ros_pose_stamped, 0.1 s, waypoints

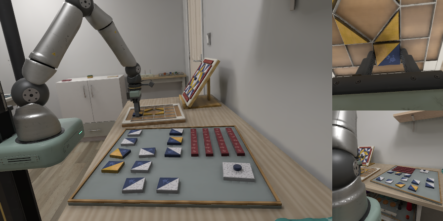R 379 302 34, 0 0 -100, 0 -100 0, 54. Base. Camera 502 -781 337, 2 96 -27, 100 -4 -7
pose: {position: {x: 0.3790, y: 0.3019, z: 0.0339}, orientation: {x: 1.000, y: -0.002, z: 0.000, w: 0.001}}
gripper: {position: 0.0539}
base: {forward: 0.0000, left: 0.0000, turn_left: 0.000}

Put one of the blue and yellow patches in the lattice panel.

pose: {position: {x: 0.3790, y: 0.3019, z: 0.0379}, orientation: {x: 1.000, y: -0.002, z: 0.001, w: 0.001}}
gripper: {position: 0.0549}
base: {forward: 0.0000, left: 0.0001, turn_left: 0.000}
